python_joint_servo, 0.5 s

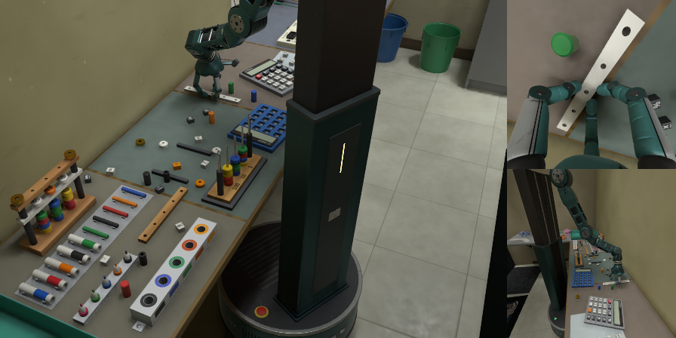R joints -11 18 47 -45 -60 -85, 464 5 15, 0 0 -100, -47 88 0, 25, tips 0 -26 152, 15 9 149, -15 9 149. Torso joints 829. Base. Camera -925 877 1008, 61 -47 -63, -61 -80 0
arm.servo_j([-0.191, 0.311, 0.814, -0.791, -1.051, -1.488])
arm.gripper.move(0.025)
arm.move_thumb(0.000, -0.026, 0.152)
arm.move_index(0.015, 0.009, 0.149)
arm.move_middle(-0.015, 0.009, 0.149)
torso.move(0.829)
base.move(0.000, 0.000, 0.000)

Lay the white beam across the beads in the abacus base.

arm.servo_j([-0.206, 0.189, 1.187, -0.712, -1.222, -1.691])
arm.gripper.move(0.009)
arm.move_thumb(0.000, -0.013, 0.147)
arm.move_index(0.006, 0.003, 0.144)
arm.move_middle(-0.005, 0.003, 0.144)
